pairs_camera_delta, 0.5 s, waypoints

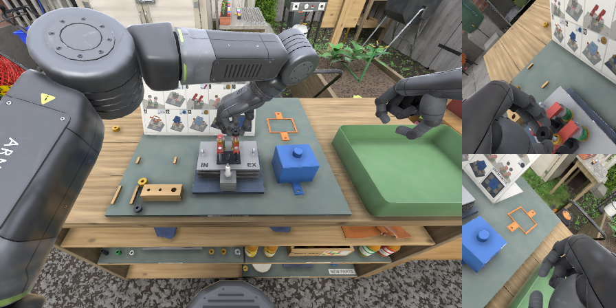R 323 -51 383, 1 68 73, -26 -70 66, 9, tips 17 29 107, 18 64 108, 6 44 74, -10 40 66, -21 39 59. L 11 -64 506, 0 68 73, 99 12 -12, 14, tips 15 -30 124, 24 -58 125, 6 -59 125, -10 -43 56, -22 -42 51. Base. Head 0 45. Camera 494, 0 -68 -73

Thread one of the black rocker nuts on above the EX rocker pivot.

R: position x=+0 y=+0 z=+0 grip=-1 thumb thumb_x=+0 thumb_y=+0 thumb_z=+0 index index_x=+0 index_y=+0 index_z=+0 middle middle_x=+0 middle_y=+0 middle_z=+0 ring ring_x=+0 ring_y=+0 ring_z=+0 little little_x=+0 little_y=+0 little_z=+0 | L: position x=+0 y=+2 z=+3 rotation rx=+1.2 ry=-0.3 rz=-0.2 grip=-14 thumb thumb_x=+2 thumb_y=-14 thumb_z=-4 index index_x=-2 index_y=+9 index_z=-3 middle middle_x=+1 middle_y=+4 middle_z=-2 ring ring_x=+0 ring_y=+0 ring_z=+0 little little_x=+0 little_y=+0 little_z=+0
